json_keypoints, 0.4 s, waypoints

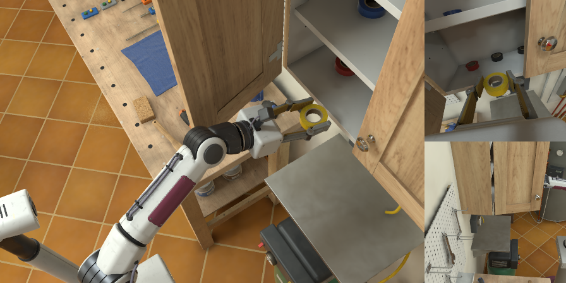R 640 68 1492, 94 -9 -32, -9 -100 0, 60. Camera 253 -321 2350, 16 47 -87, 85 -51 -11
{"arm": {"points": [526.5, 78.5, 1529.3, 643.6, 107.6, 1491.7, 636.2, 28.4, 1491.4]}}

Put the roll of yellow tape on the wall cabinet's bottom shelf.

{"arm": {"points": [604.9, 85.0, 1526.5, 721.8, 109.0, 1489.5, 715.3, 39.9, 1489.2]}}
